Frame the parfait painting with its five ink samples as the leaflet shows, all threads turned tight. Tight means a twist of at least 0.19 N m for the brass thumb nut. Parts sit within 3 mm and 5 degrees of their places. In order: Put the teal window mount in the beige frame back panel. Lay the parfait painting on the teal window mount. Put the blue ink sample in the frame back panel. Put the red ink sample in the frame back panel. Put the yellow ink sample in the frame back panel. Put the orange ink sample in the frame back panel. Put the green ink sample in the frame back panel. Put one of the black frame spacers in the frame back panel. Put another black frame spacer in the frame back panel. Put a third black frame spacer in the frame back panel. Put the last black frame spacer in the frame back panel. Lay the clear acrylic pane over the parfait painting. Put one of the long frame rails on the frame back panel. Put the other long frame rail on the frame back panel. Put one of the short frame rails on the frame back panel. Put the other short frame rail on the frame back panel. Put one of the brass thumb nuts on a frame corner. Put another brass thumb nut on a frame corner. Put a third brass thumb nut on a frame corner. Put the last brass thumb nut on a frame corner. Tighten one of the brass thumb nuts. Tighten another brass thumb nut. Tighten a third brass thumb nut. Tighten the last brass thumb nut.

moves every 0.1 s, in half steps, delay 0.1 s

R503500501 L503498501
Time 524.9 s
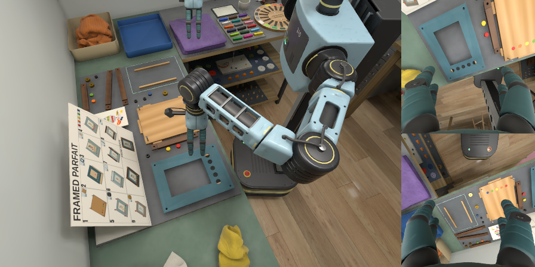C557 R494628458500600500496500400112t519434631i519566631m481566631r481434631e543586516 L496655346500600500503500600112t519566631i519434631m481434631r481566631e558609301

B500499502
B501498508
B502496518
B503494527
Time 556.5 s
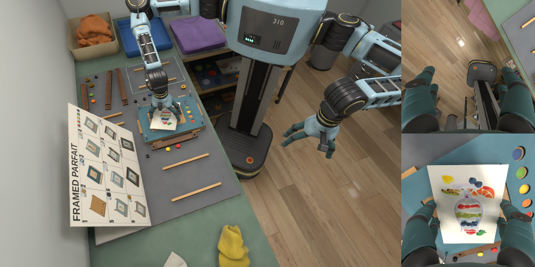C557 R459703404500600500600500490109t519438632i519563632m481563631r481438631e441616472 L577652338500600500404501527112t519566631i519434631m481434631r481566631e650608358

L382496612501462502500e401484459
L382498612501462502500
L380500613501462502500
L380504613501462502500
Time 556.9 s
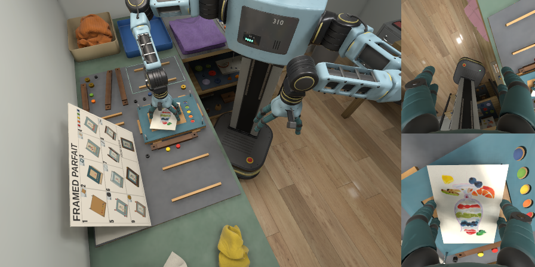C557 R459703404500600500600500490109t519438632i519563632m481563631r481438631e441616472 L557651356501600499400501505112t519566631i519434631m481434631r481566631e632606351

L379514611501462502500
L382526607501462502500
L390546600501466502500
L401564591501468502500
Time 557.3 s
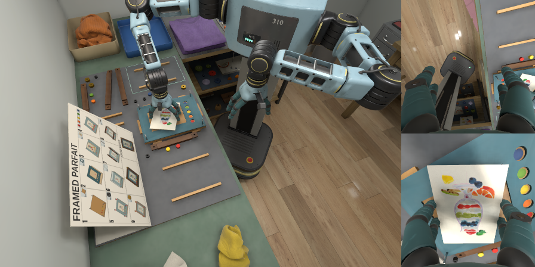C557 R458703404500600500600500490109t519438632i519563632m481563631r481438631e441616472 L536655374501600499402501483112t519566631i519434631m481434631r481566631e608605350

L417586576502474504500
L435604562502478504500
L453616543501486502500
L469624530501490502500
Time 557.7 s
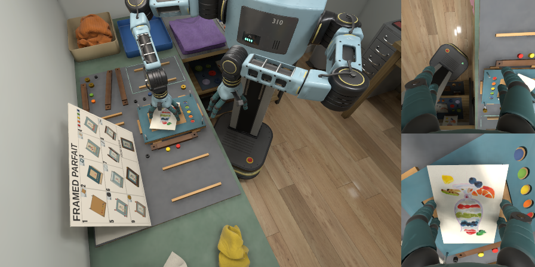C557 R458703404500600500600500490109t519438632i519563632m481563631r481438631e441616472 L523671386501600500405501469112t519566631i519434631m481434631r481566631e592613354

L482626518
L491624510
L499608503499498503500
L503588501
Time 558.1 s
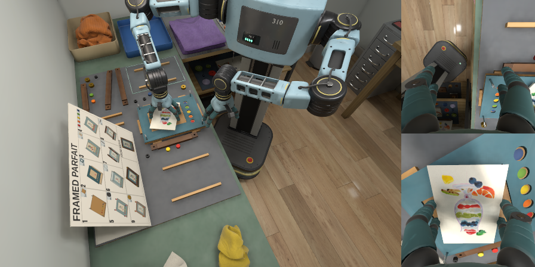C557 R459703404500600500600500490109t519438632i519563632m481563631r481438631e441616472 L520692388501600500406501467112t519566631i519434631m481434631r481566631e588622356

L504554498
hold
hold
hold
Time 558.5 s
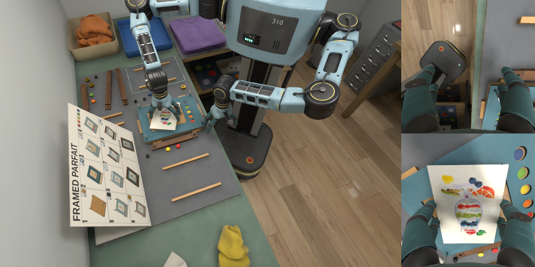C557 R459703404500600500600500490109t519438632i519563632m481563631r481438631e441616472 L520699388500600500406500467112t519566631i519434631m481434631r481566631e588626357

L503500501
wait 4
L504498500
hold
hold
hold
L504510500
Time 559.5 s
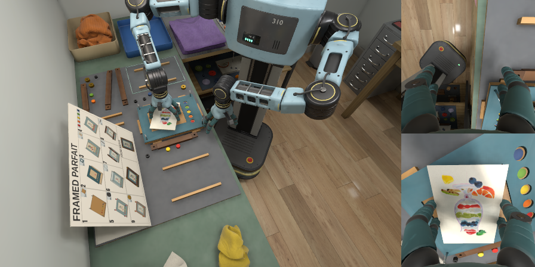C557 R459703404500600500600500490109t519438632i519563632m481563631r481438631e441616472 L521699388500600500406500467112t519566631i519434631m481434631r481566631e588626357

L507522497501502502500
Rm500475505r500521504 L507532497
L505534496
L503528501
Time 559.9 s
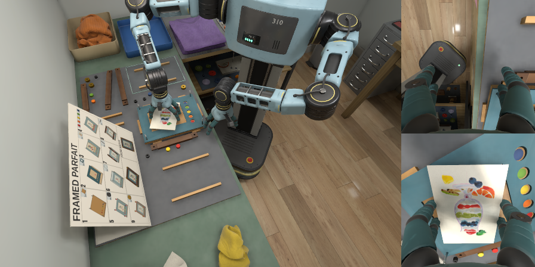C557 R459703404500600500600500490109t519438632i519563632m481563632r481438631e441616472 L521703387500600500405500467112t519566631i519434631m481434631r481566631e589628357

L502520504
L499510509
L498504512
L498502512
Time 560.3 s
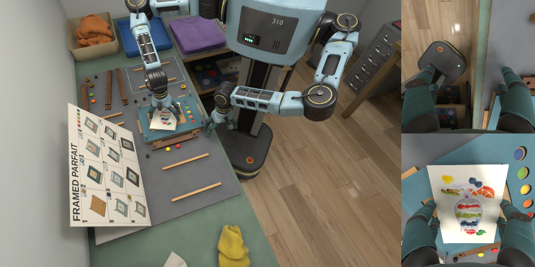C557 R458703404500600500600500490109t519437632i519563632m481563632r481438631e441616472 L521706388500600500405500468112t519566631i519434631m481434631r481566631e588629358

L499500509e491496504
L499500509
L501498508
L500498506
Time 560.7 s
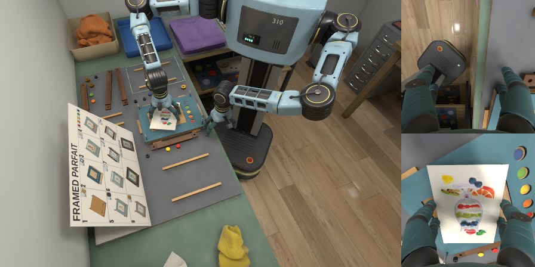C557 R459703404500600500600500490109t519437632i519563632m481563632r481438631e441616472 L520707389500600500405500467112t519566631i519434631m481434631r481566631e587629359

L502498504
L503498497
L505496491
L508488488
